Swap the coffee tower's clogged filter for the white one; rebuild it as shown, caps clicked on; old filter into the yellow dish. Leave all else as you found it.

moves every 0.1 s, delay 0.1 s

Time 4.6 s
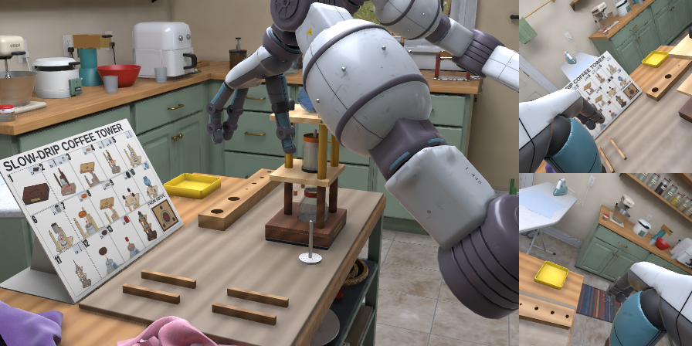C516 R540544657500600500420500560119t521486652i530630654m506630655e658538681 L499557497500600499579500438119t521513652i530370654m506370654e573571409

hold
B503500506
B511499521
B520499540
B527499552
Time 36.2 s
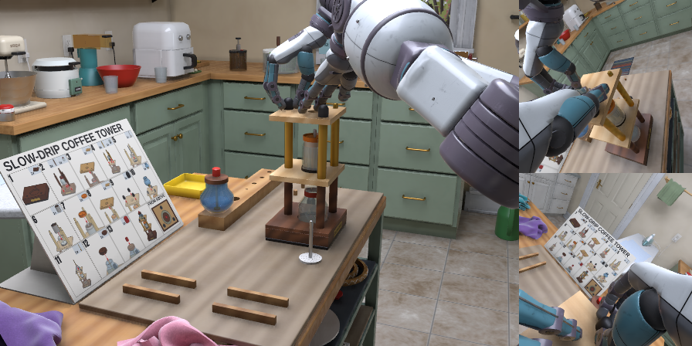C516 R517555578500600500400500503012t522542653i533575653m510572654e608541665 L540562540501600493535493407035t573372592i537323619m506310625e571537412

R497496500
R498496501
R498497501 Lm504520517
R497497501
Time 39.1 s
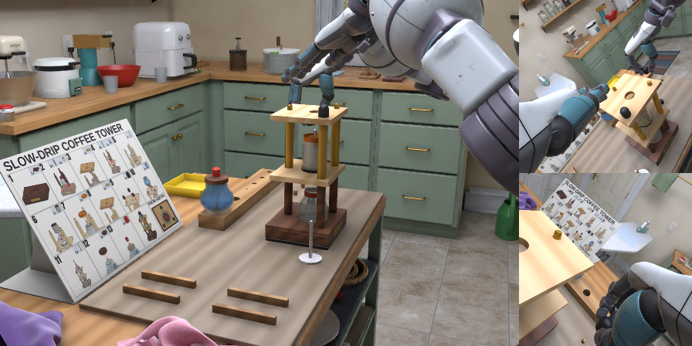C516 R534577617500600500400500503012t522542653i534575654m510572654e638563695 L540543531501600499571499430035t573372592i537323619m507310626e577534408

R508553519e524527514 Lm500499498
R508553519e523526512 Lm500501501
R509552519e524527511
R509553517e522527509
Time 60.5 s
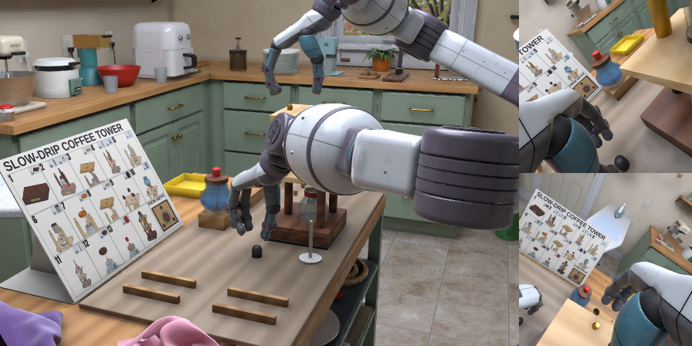C516 R520547577507600497407507537077t521510653i534606654m509607654e609524657 L499617540500600500575500433036t521470653i534413654m509414654e563548417

R500514499e501505504
R500522499500499500500e500509506
R500525499e499513507
R500523500e499513507
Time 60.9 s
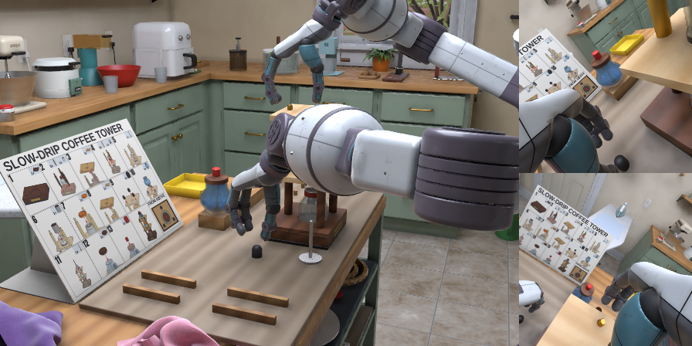C516 R520554577506600498407507536077t521510653i534606654m509607654e609527659 L499617540500600500575500433036t521470653i534413654m509414654e563549417

R500518500e499507503
R500508500e500503502
L501500500
R500500500
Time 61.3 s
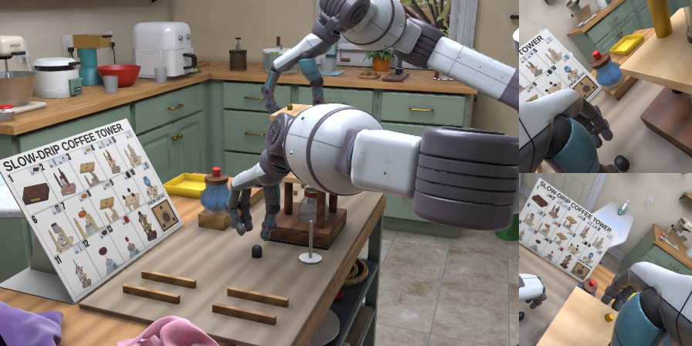C516 R520559577507600498407507536077t521510653i534606654m509607654e609529660 L499617540500600500575500433036t521470653i534413654m509414654e563549417

hold
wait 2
Rt500504500i500496500m500497500
Rt500505500i500494500m500495500
Rt500505500
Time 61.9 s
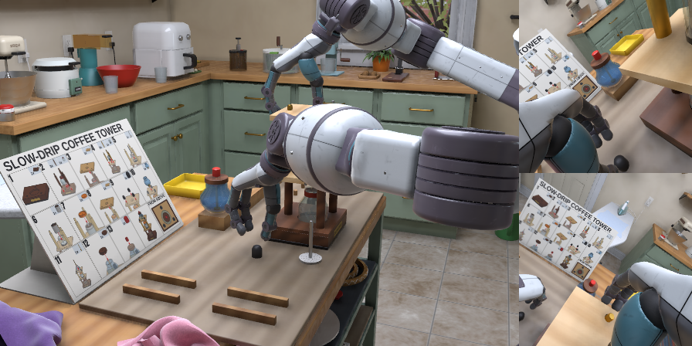C516 R520559577507600497407507536076t521510653i534606654m509606654e609529660 L499618541500600500575500433036t521470653i534413654m509414654e563549417

Rt500505500i500495500m501495500
Rt500504500i500495500m501495500
Rt500504500i500495500m500495500
Rt500503500i500499500m500499500
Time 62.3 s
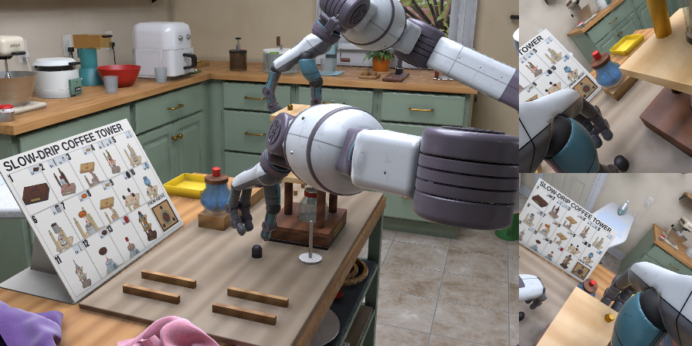C516 R520559577507600497407507536064t521515653i534599654m509600654e609529660 L499618541500600500575500433036t521470653i534413654m509414654e563549417

Rt501510499i499496500m500497499
Rt501518498i499493499m500494498
Rt501519498i499491499m500492498
Rt501520498i499489499m499490498
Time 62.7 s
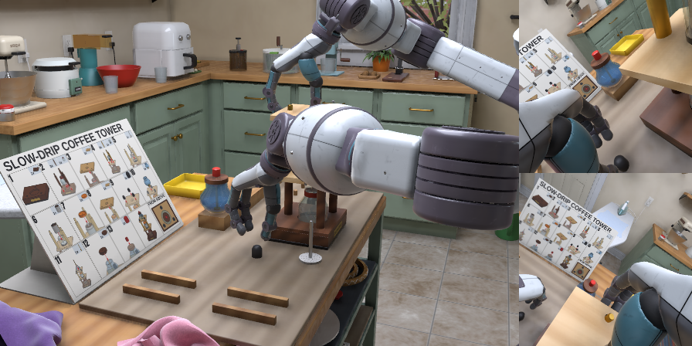C516 R520559577507600497407507536061t521517653i533599654m509599654e609529660 L499618541500600500575500433036t521470653i534413654m509414654e563549417

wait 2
Lt500502501i500498501
Lt499511502i498488503m499511493
Lt500525503i496473503m498526473
Lt500532500i491467499m499529454
Lt501532497i494472496m500518454
